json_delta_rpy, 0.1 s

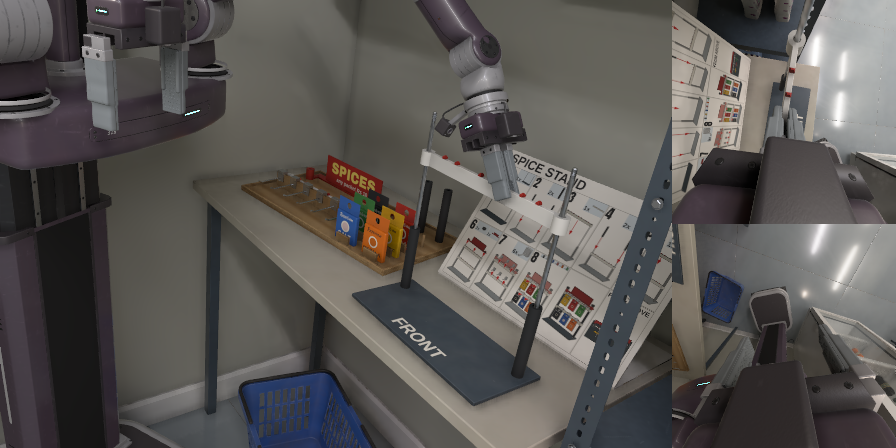R 298 -186 418, 1 1 -100, 0 -100 -1, 94. L 642 234 288, 47 -28 -84, -50 -86 0, 8. Base. Camera 795 -683 601, -40 82 -41, 88 47 10

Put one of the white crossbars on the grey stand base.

{"left": {"position": {"x": 0.2, "y": 0.0, "z": -10.1}, "grip": 0.00}}
